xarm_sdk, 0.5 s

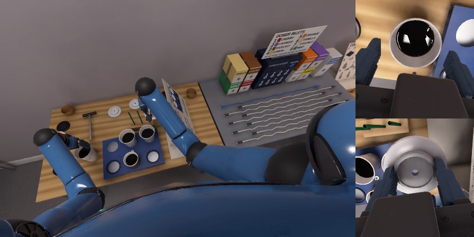R 543 4 295, 20 -1 -98, 1 -100 1, 58. L 487 432 166, 15 1 -99, 0 -100 -1, 94. Base. Head -14 60. Camera 95 -16 954, 48 -12 -87, -25 -97 0
right.set_servo_cartesian([542.6, 4.1, 295.2, 179.5, -11.6, 0.7])
right.set_gripper_position(521)
left.set_servo_cartesian([487.1, 431.8, 166.4, -179.5, -8.7, -0.2])
left.set_gripper_position(850)
base.move(0.0, 0.0, 0.0)
head.move(-14.2, 60.2)

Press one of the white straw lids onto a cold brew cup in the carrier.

right.set_servo_cartesian([522.4, 103.6, 229.1, 179.7, -6.8, 0.5])
right.set_gripper_position(468)
left.set_servo_cartesian([486.9, 431.5, 166.6, -179.5, -8.7, -0.2])
base.move(0.0, -0.2, 0.0)
